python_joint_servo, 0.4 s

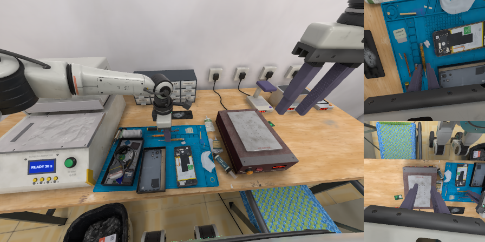R joints 125 64 -91 111 -63 112 -120, 359 -301 285, 0 0 -100, 13 99 0, 40. L joints 101 10 -114 81 -75 70 -26, 488 27 30, 0 0 -100, -100 3 0, 14. Torso joints 260. Base. Head -5 46. Camera 150 -7 480, 69 -6 -72, -9 -100 0
right.servo_j([2.183, 1.109, -1.590, 1.940, -1.101, 1.949, -2.089])
right.gripper.move(0.040)
left.servo_j([1.765, 0.181, -1.996, 1.416, -1.304, 1.222, -0.452])
left.gripper.move(0.014)
torso.move(0.260)
base.move(0.000, 0.000, 0.000)
head.move(-0.086, 0.799)

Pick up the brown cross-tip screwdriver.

left.servo_j([1.745, 0.169, -2.003, 1.405, -1.318, 1.206, -0.446])
